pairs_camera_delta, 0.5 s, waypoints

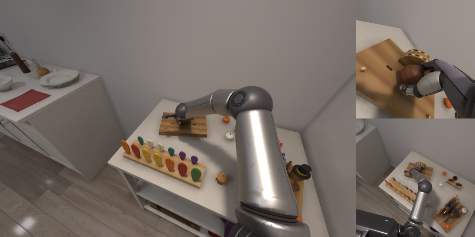R 22 12 777, -3 66 75, 16 -74 66, 56, tips 23 16 105, 19 84 106, 4 86 106, -10 89 102. Base. Head -24 43. Camera 1458, 0 -73 -68

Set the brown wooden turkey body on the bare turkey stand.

position x=+0 y=+0 z=+1 rotation rx=+0.1 ry=+0.0 rz=-0.2 grip=-2 thumb thumb_x=-8 thumb_y=-1 thumb_z=+0 index index_x=+0 index_y=-4 index_z=+1 middle middle_x=+0 middle_y=+3 middle_z=-3 ring ring_x=+0 ring_y=-3 ring_z=+0 | base forward=+0 left=+0 turn_left=+0.0
